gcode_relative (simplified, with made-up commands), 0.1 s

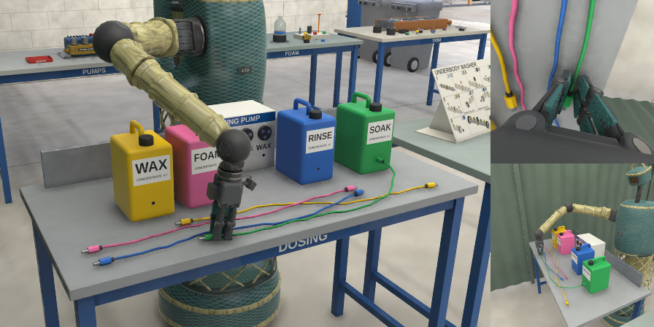R 849 -461 21, -3 -14 -99, 98 -22 0, 16. Base. Camera 2029 -1114 719, -80 49 -35, 52 85 1

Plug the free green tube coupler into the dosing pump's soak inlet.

G91 G1 X0.2 Y-0.5 Z11.6 A0.1 B0.0 C-1.6 S0.0
